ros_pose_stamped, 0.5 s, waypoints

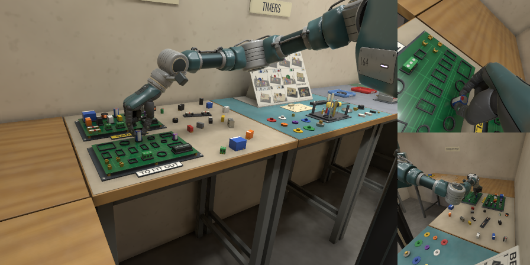R 639 -79 895, 3 1 -100, 80 59 3, 4, tips 15 34 124, 16 61 125, 7 45 63, -10 43 56, -22 42 51. Base. Camera 398 572 1178, 9 -92 -38, -99 -12 5
pose: {position: {x: 0.6391, y: -0.0794, z: 0.8948}, orientation: {x: 0.450, y: 0.893, z: 0.012, w: 0.012}}
gripper: {position: 0.0037}
thumb: {thumb_x: 0.0152, thumb_y: 0.0341, thumb_z: 0.1238}
index: {index_x: 0.0155, index_y: 0.0607, index_z: 0.1251}
middle: {middle_x: 0.0069, middle_y: 0.0449, middle_z: 0.0626}
ring: {ring_x: -0.0099, ring_y: 0.0426, ring_z: 0.0558}
little: {little_x: -0.0219, little_y: 0.0421, little_z: 0.0505}
base: {forward: 0.0000, left: 0.0000, turn_left: 0.000}

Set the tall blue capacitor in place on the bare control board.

pose: {position: {x: 0.6394, y: -0.0792, z: 0.8964}, orientation: {x: 0.450, y: 0.893, z: 0.012, w: 0.012}}
gripper: {position: 0.0083}
thumb: {thumb_x: 0.0153, thumb_y: 0.0303, thumb_z: 0.1240}
index: {index_x: 0.0159, index_y: 0.0634, index_z: 0.1253}
middle: {middle_x: 0.0069, middle_y: 0.0449, middle_z: 0.0625}
ring: {ring_x: -0.0100, ring_y: 0.0429, ring_z: 0.0558}
little: {little_x: -0.0215, little_y: 0.0421, little_z: 0.0504}
base: {forward: 0.0001, left: 0.0001, turn_left: 0.000}
